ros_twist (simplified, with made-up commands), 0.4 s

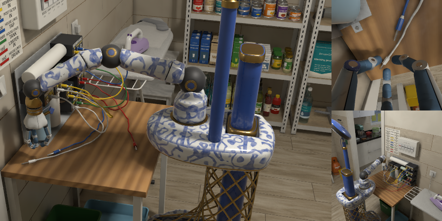R 652 216 80, 4 -2 -100, -65 76 -4, 24, tips 0 -20 146, 18 10 146, -17 10 147. Base. Camera -91 1597 1075, 14 -87 -48, -98 -18 4

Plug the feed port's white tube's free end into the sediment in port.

twist: {linear: {x: -0.008, y: 0.024, z: -0.041}, angular: {x: 0.02, y: 0.00, z: -0.01}}
gripper: {position: 0.024}
thumb: {thumb_x: 0.000, thumb_y: 0.000, thumb_z: 0.000}
index: {index_x: 0.000, index_y: 0.000, index_z: 0.000}
middle: {middle_x: 0.000, middle_y: 0.000, middle_z: 0.000}
cmd_vel: {linear: {x: 0.000, y: 0.000}, angular: {z: 0.000}}
